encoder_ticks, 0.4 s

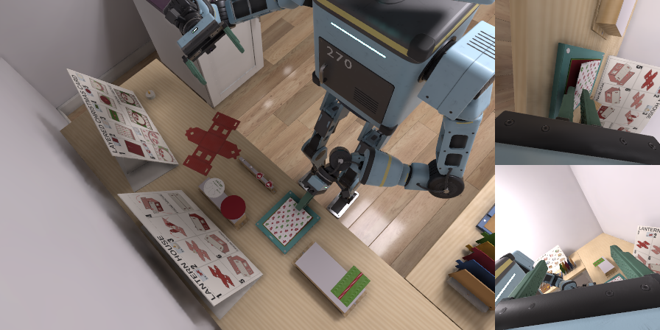R joints 49 48 -8 117 -60 62 -11, 403 -183 1308, 19 98 -7, 92 -21 -32, 110. L joints 17 26 -58 112 -32 -68 -20, 407 114 832, 85 0 -53, 53 0 85, 12. Torso joints 514. Camera 705 331 1974, -22 -36 -91, -73 68 -10
2601,2597,1958,3381,1371,2755,1922,110,2242,2349,1388,3323,1685,1278,1824,12,514

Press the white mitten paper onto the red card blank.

2601,2597,1958,3381,1371,2755,1922,110,2219,2356,1381,3349,1668,1262,1825,12,514
